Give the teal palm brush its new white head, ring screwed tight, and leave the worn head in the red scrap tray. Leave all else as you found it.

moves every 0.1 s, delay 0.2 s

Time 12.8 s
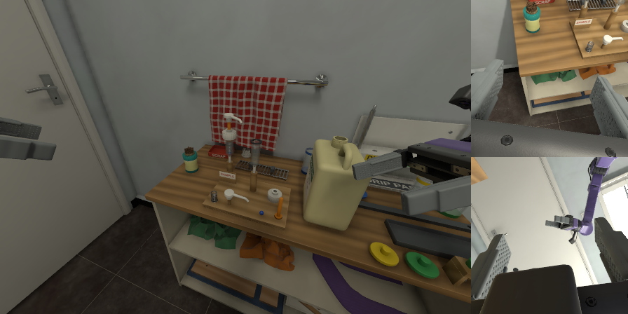C531 R559543299406534498493477403094e640576241 L418535320547555570579509440094e374572235

hold
R500498500 L500498500
R500493500e500493500 L500493500e500493500
R500486500e500486500 L500486500e500486500
R500479500e500479500 L500479500e500479500
R500473500e500475501 L500473499e500475501
R500470500e500472501 L500470500e501472502
R500471500e500472501 L500470500e501472502
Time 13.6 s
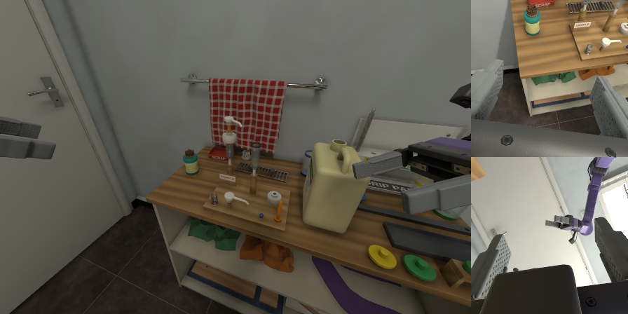C531 R559542299406534498493477403094e640574241 L418534320547555570579509440094e374570235

R500473499e500474500 L500473500e500474501
R500475500e500475500 L500475500e500475500
R500475500e500475500 L500476500e500475499
R500476500e500475500 L500476500e500475499
R500476500e500476499 L500476500e500476500
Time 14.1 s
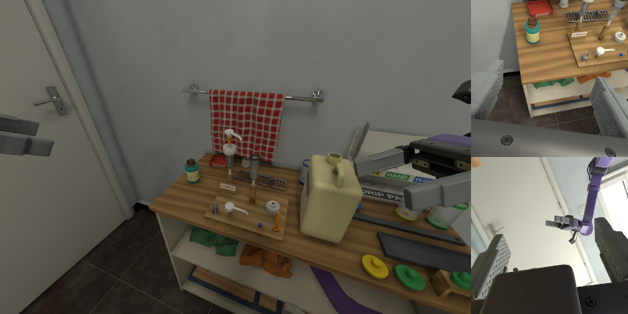C531 R559541299406534498493477403094e640574242 L418533320547555570579509440094e374570236

R500476500e500476500 L500476500e500476500
R500476500e500476500 L500476500e500476500
R500476500e500476500 L500476500e500476500
R500476499e500476500 L500476500e500476500
R500477499e500477500 L500477500e500477500
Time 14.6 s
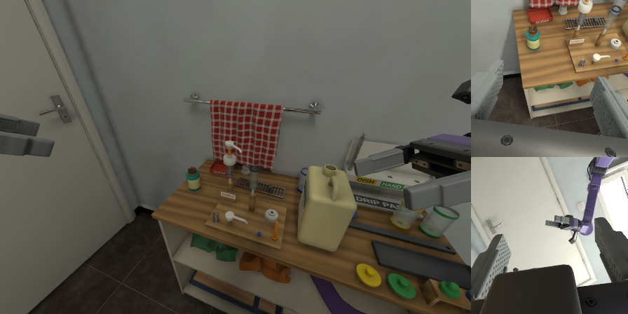C531 R559541299406534498493477403094e640574242 L418533320547555570579509440094e374569236

R500480500e500479499 L500480500e499479498
R500487500e501484498 L500486500e499484496
hold
hold
L500500500
